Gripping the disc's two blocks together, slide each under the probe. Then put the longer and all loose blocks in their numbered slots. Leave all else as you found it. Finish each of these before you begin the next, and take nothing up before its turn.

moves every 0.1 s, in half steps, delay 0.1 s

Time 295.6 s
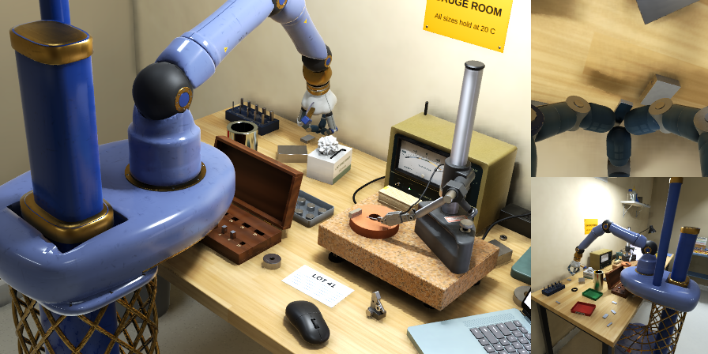C529 R546722720513595529445482582006t500487633i509508633m492504630e505612650

R456440455487572513500
R452438453488578511500i499494498m501500500e406444517
R451436451488580508500t500505497i498494497m502500500
R452436453488580503500i498493497m502499499
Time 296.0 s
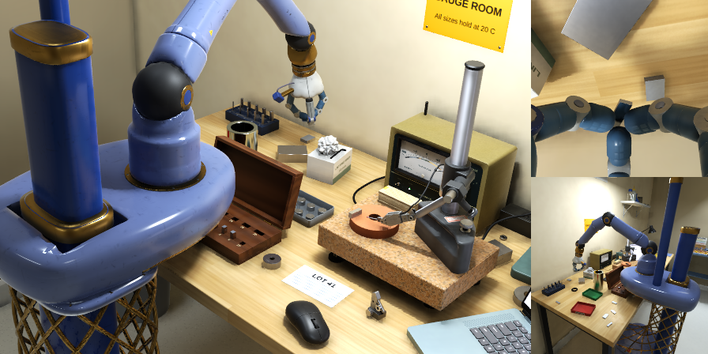C529 R537709709516598515497486599006t500487633i510507633m493504630e489598652

R454438452488580501500
R454438452489580498500
R454438452491580494500
R452438453492580491500
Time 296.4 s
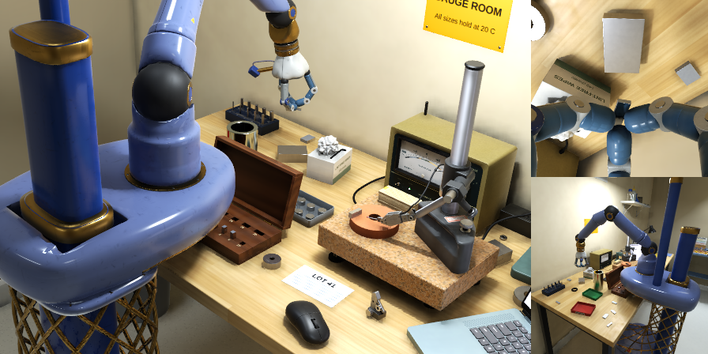C529 R527696698520598498552491585005t500488633i510507634m494503629e470589652

R452438453491580487500
R457444457493572486500
R463452462493562486500
R473462470494548487500e453502498
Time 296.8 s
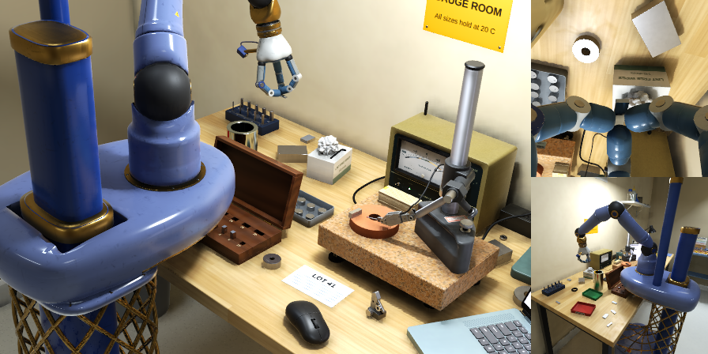C529 R517683688523596483589487545005t500488633i511507634m494503629e455585649

R482476481496532491500
R491488489497516495500
Rt500503498i495495496m499501501
Rt500502499i495496496m498501501
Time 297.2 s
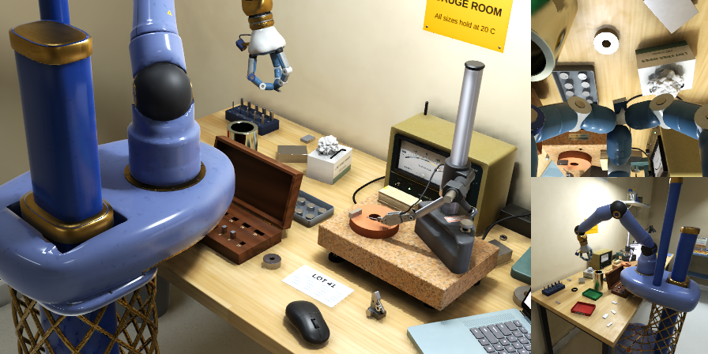C529 R514679684524594476595482527005t500489632i513506635m494503629e447584648

hold
Ri494497495
B493500500
B481500500
